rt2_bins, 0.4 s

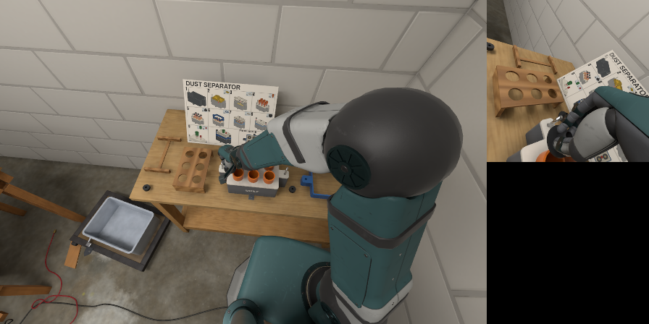R 338 381 183, 0 1 -100, 62 79 0, 8, tips 15 35 124, 21 56 125, 4 60 126. Base. Head 21 58. Camera 4 197 826, 49 19 -85, 35 -94 0

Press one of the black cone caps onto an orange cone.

0 135 114 103 128 128 120 255 127 125 129 128 129 128 128 128 128 128 128 128 128 128
